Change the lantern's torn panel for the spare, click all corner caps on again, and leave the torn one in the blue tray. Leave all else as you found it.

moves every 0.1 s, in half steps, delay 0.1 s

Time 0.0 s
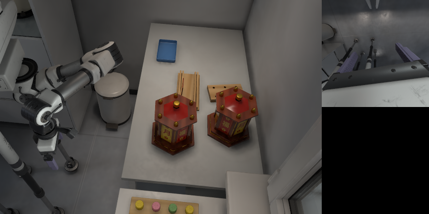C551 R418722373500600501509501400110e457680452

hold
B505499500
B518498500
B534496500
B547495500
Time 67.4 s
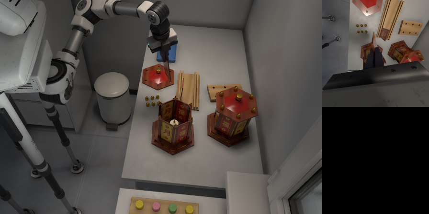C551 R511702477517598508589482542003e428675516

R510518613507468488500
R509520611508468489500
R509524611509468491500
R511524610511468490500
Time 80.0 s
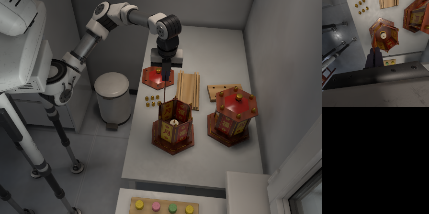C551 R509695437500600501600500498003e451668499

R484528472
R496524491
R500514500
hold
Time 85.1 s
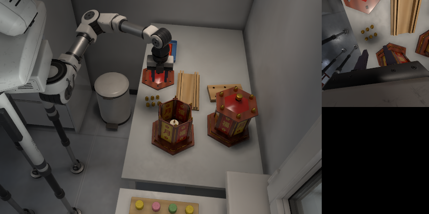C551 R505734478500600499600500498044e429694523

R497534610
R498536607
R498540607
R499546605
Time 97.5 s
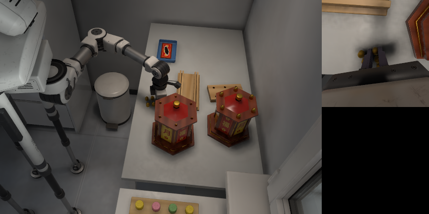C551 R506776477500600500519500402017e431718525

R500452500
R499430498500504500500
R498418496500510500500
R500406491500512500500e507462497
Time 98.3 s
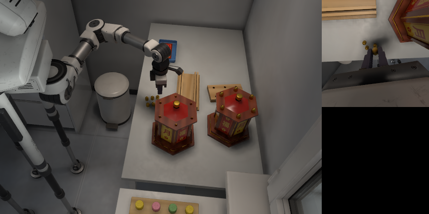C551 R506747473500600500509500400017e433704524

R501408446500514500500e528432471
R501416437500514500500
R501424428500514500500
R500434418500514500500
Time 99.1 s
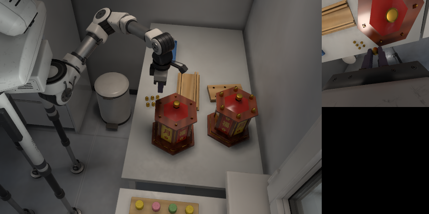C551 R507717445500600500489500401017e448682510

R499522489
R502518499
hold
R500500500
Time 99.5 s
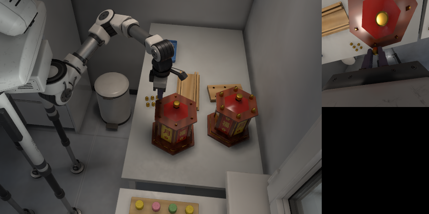C551 R507720441500600500488500401017e451683508

hold
hold
hold
R501520502
R503538501
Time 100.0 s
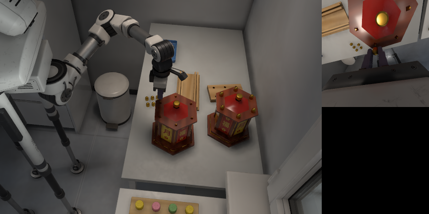C551 R507720441500600500488500401017e451683508

R503542501
R500532500e498510505
R500522500e497504504
R500516500
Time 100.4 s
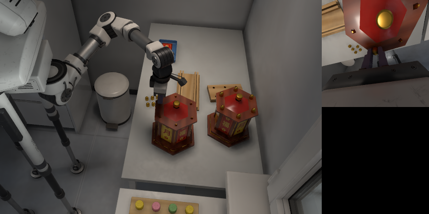C551 R507728441500600500488500401017e451686510

hold
hold
hold
hold
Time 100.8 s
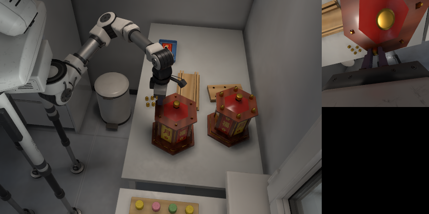C551 R507730441500600500488500401017e451687510

R500504500500500500510
R500506500500500500513
hold
hold
hold
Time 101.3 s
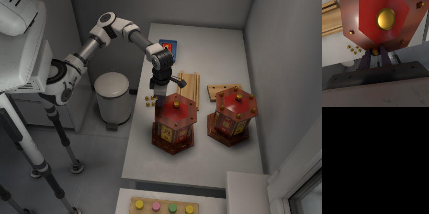C551 R507731441500600500488500401030e451687510

R500496500
R500480500
R500464500
R500470500
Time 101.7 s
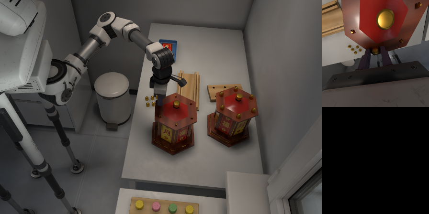C551 R507728441500600500488500401030e451687510

R500488500
hold
R500500500500500500470
hold
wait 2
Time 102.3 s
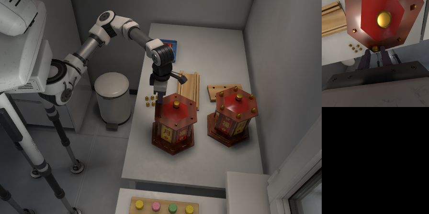C551 R507725441500600500488500401030e451685509

hold
hold
R500502500
R500512500
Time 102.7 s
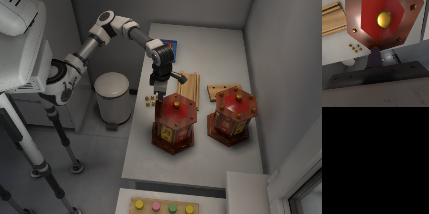C551 R507725441500600500488500401000e451685509

R500522500
R500524500
R500532500
hold
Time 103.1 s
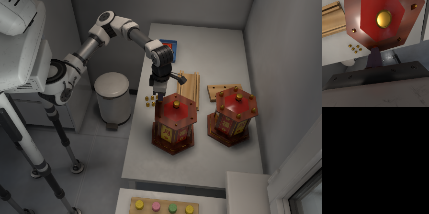C551 R507726441501600500488500401000e451686510

hold
hold
R501504502
R501482506499498503530
R497472521500496500500
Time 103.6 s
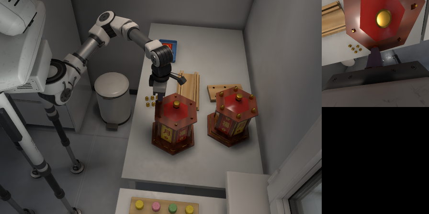C551 R507726441500600500488500401000e451686509

R490474543500494500500
R485496570500490500500
R482518586500486500500
R481538589500486500500e432524544
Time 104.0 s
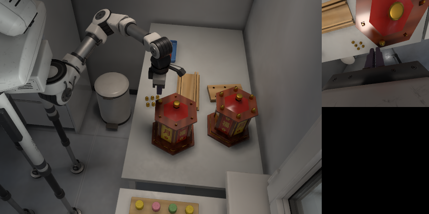C551 R505723449500600500493500400012e445686513

R481556580500486500500
R484572568500484500500
R488582557500484500500
R490590545501486502500
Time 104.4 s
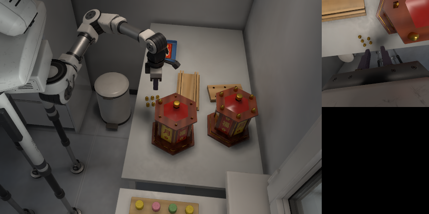C551 R501731465500600500502500400030e432693522

R491596533500486500500
R495600522500486500500
R496598515500486500500
R499582507502490499500
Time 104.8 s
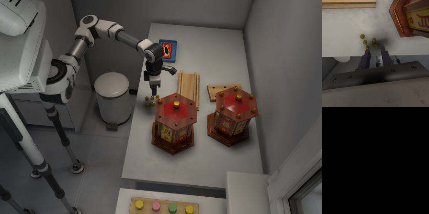C551 R499753474500600499514499401030e426703526

R499564503502494499500
R500542500
R500526500
R500512500
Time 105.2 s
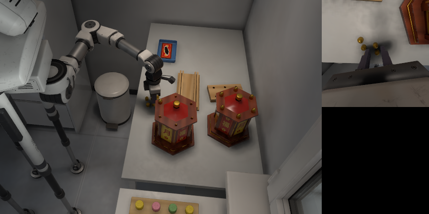C551 R499767475500600500519500402030e425709527

hold
hold
hold
R500518500
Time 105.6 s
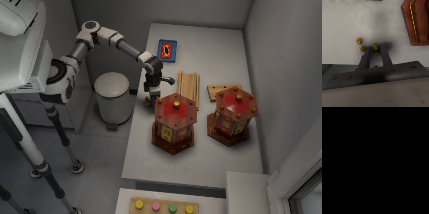C551 R499769475500600500519500402030e425710527

R500536500
R499538498
R500526500
R500512500
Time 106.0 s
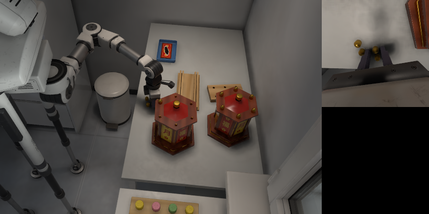C551 R499775475500600500519500402030e425713527

hold
hold
R500500500500500500470
hold
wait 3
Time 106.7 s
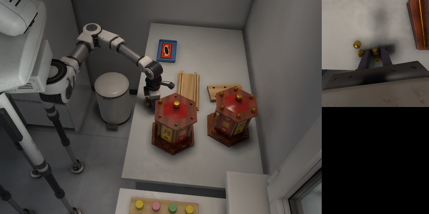C551 R499776475500600500519500402029e425713527

hold
hold
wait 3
R500476500
R500452500500498500500
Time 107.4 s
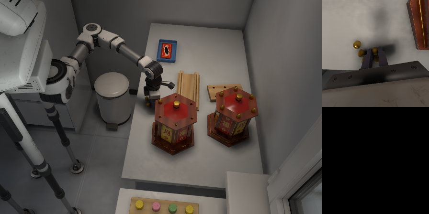C551 R499776475500600500519500402017e425713527

R501438497500488500500
R506434495500476500500
R514426489498468501500
R518422482498464501500
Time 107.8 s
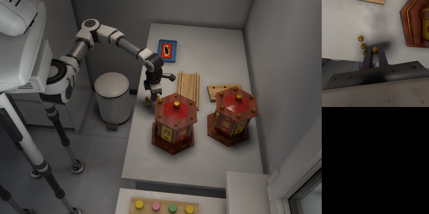C551 R500763474500600500530500405017e426707526

R522422476500464500500
R526422472501464502500
R531424467501462502500
R533428466500462500500
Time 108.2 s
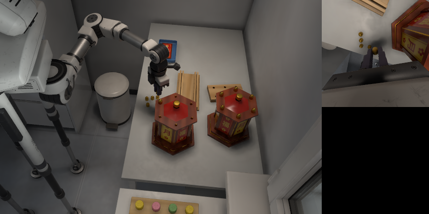C551 R505746469500600500554500416017e432697523

R535430466500464500500
R535430463500464500500
R537434462500464500500
R539436461500462500500
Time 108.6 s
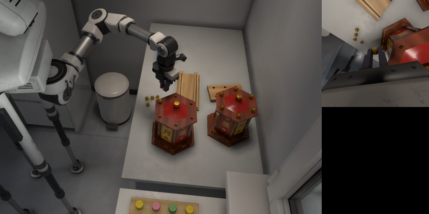C551 R512731461500600500575500434017e440687516

R540438459500464500500
R540444459500466500500
R535464463499476498500
R526484472499488498500
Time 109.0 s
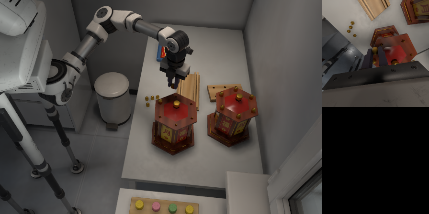C551 R521719453500600500589500455017e449678507

R515506484
R506518495500500500500
R500518500
hold
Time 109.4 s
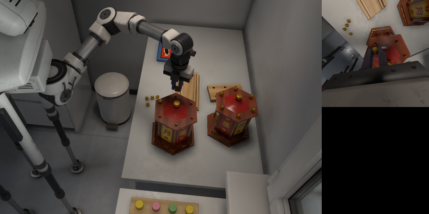C551 R523720450500600500591500458017e453678504

hold
hold
R500518500
R500536500
R499540503
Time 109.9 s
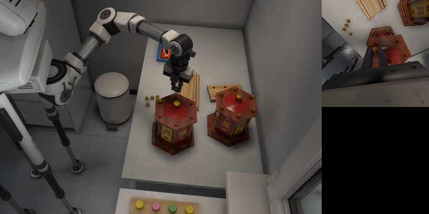C551 R523721450500600500590500457017e453679504

R498532501
R500522500
R500514500
R500508500
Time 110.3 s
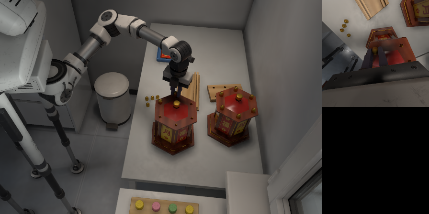C551 R523729450500600500591500458017e453682506

hold
hold
hold
R500502500500500500510
R500504500500500500513
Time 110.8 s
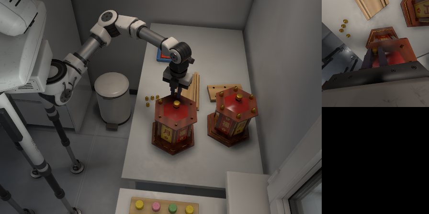C551 R523730450500600500590500457017e453682506

R500504500
hold
hold
hold
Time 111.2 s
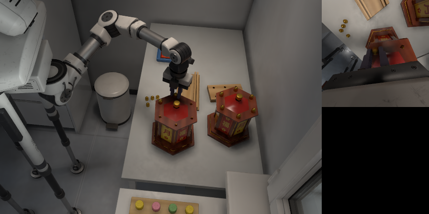C551 R523730450500600500590500457028e453682506

hold
R500496500
R500480500
R500464500
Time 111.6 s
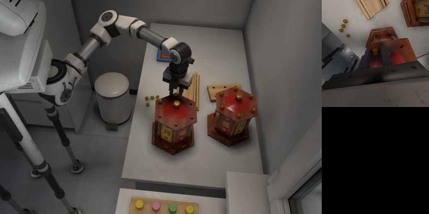C551 R523730450500600500591500457030e453682506

R500470500
R500488500
hold
R500500500500500500470
hold
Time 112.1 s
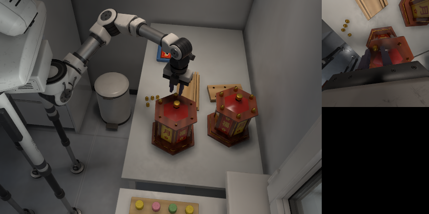C551 R523725450500600500590500457030e453680505

hold
hold
hold
hold
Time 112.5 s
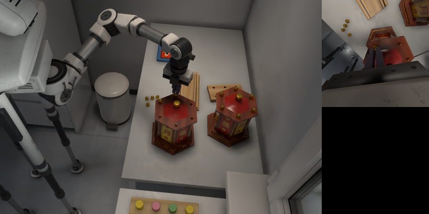C551 R523725450500600500590500457000e453680505

R500502500
R500512500
R500522500
R500524500
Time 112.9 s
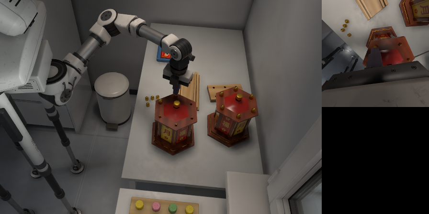C551 R523726450500600500590500457000e453681506

R500530500
R501532502
R501530502
hold
hold
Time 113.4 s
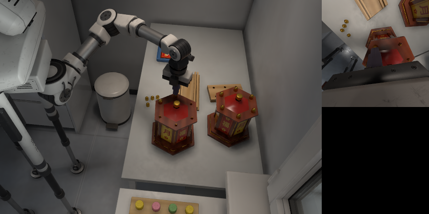C551 R523726450501600500590499457000e453681506

R501504502
R497482504502502504530
R484472512501510502500
R466476525500518500500
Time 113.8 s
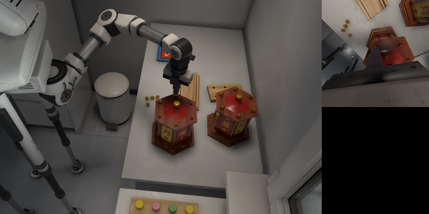C551 R523724450500600500590500456000e453680505

R448498540500528500500
R439516549500534500500
R436528551500536500500e433526550
R438538547500536500500e436532546
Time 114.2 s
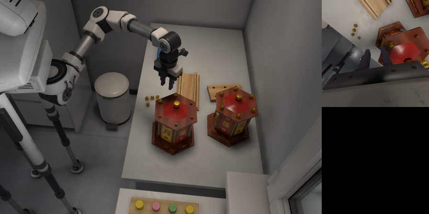C551 R512725459500600500579500439030e444682513

R443550543500538500500e440542542
R448558539500538500500e445548538
R455566535500536500500e451552532
R461572530500536500500e458554527
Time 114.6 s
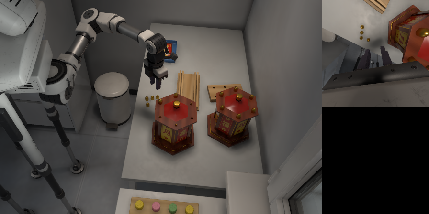C551 R500735468501600500559500420030e430690522

R469578524501536502500e467552520
R476582518500538500500
R482584513500538500500
R486584509500534500500
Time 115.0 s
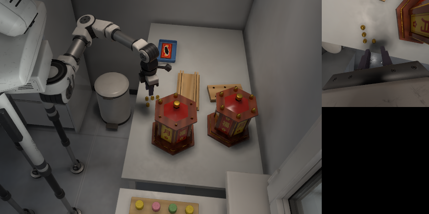C551 R494752473500600500535500406030e423702527

R492574506500526500500
R496562502500516500500
R498542501
R500526500
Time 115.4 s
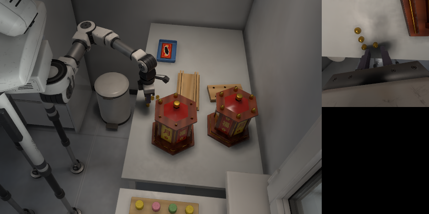C551 R492766474500600500520500402030e420711528

R500512500500500500500
hold
hold
hold
R500518500
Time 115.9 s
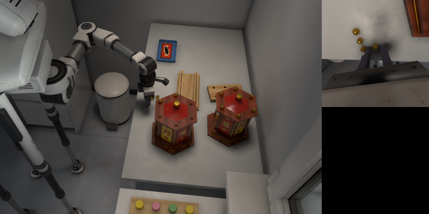C551 R492769474500600500519500402030e420713528

R500536500
R499536498
R500524500
R500512500
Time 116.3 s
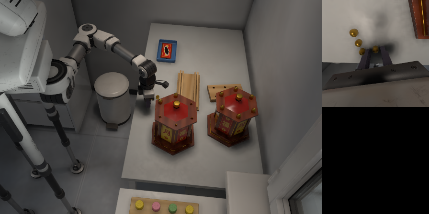C551 R492774474500600500519500402030e420715528

hold
hold
R500500500500500500470
hold
hold
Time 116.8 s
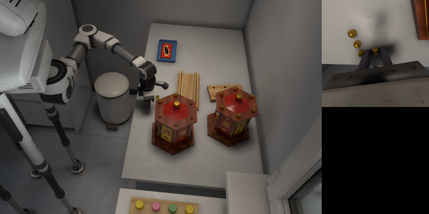C551 R492776474500600500519500402030e420716528

hold
hold
hold
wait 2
R500478500
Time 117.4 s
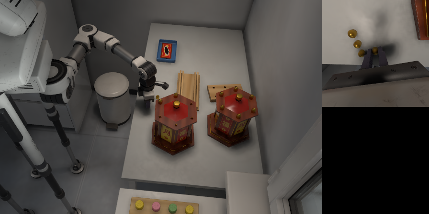C551 R492776474500600500519500402017e420716528

R500452500
R502428499500496500500
R507414497500492500500
R515404490500490500500
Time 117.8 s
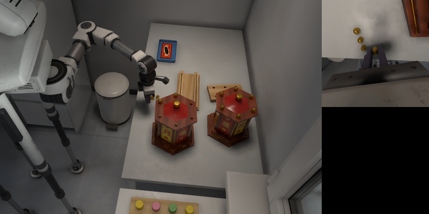C551 R492768474500600500520500402017e420711528

R523398484501488502500
R535398476501488502500
R545402469500488500500
R554410461500488500500
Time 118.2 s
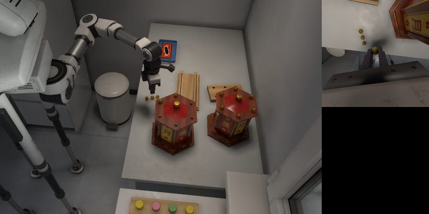C551 R498744470500600500529500404017e426700525

R562418454500488500500
R570428451500490500500
R575436448500490500500
R580444444500488500500
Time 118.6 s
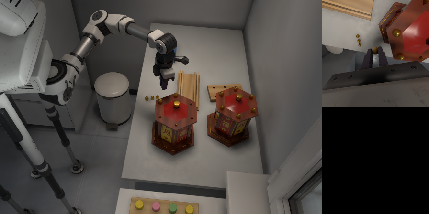C551 R512727460499600500537500407017e441689517

R582452440502488499500
R586462439501488497500
R586472439499488498500
R575492448500492500500
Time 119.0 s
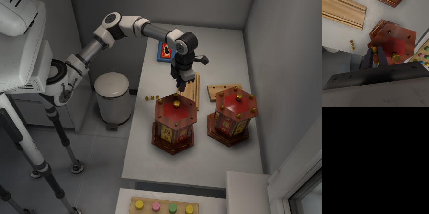C551 R527718449500600500544500410017e458682502

R557508461
R532522478
R510526493
R501518502
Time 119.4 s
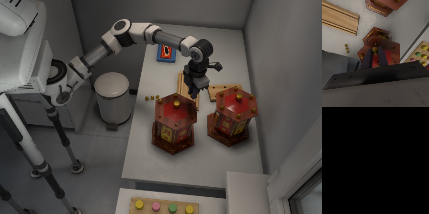C551 R539719440499600500547500412017e468682491

hold
hold
hold
R502520499
R501536497
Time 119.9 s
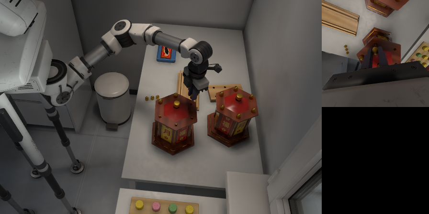C551 R539720440500600500547500412017e468683492

R501540497
R500530500
R501522502
R501516502
